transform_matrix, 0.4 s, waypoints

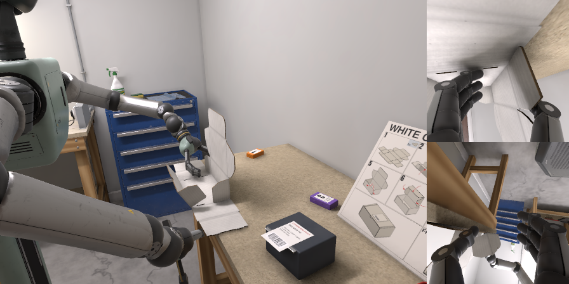R 397 -258 852, 25 77 -59, -96 11 -27, 69, tips 0 -44 145, 23 43 147, 0 43 147, -23 43 146. L 569 89 903, 31 -72 -62, 95 18 27, 55, tips 0 37 145, 23 -34 146, 0 -36 147, -23 -36 147. Base. Camera 315 -933 1367, 26 91 -33, 95 -30 -7
right matrix: 0.139 -0.958 0.252 0.397 -0.631 0.110 0.768 -0.258 -0.763 -0.265 -0.589 0.852; gripper: 0.069; thumb: 0.000 -0.044 0.145; index: 0.023 0.043 0.147; middle: 0.000 0.043 0.147; ring: -0.023 0.043 0.146
left matrix: 0.084 0.947 0.310 0.569 0.672 0.176 -0.719 0.089 -0.736 0.269 -0.622 0.903; gripper: 0.055; thumb: 0.000 0.037 0.145; index: 0.023 -0.034 0.146; middle: 0.000 -0.036 0.147; ring: -0.023 -0.036 0.147
base: 0.000 0.000 0.000

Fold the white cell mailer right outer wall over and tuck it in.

right matrix: 0.217 -0.944 0.248 0.423 -0.550 0.092 0.830 -0.270 -0.807 -0.316 -0.499 0.823; gripper: 0.070; thumb: 0.000 -0.045 0.145
left matrix: 0.093 0.944 0.316 0.565 0.684 0.170 -0.709 0.091 -0.724 0.282 -0.630 0.881; gripper: 0.053; thumb: 0.000 0.035 0.145; index: 0.023 -0.062 0.147; ring: -0.023 -0.035 0.147
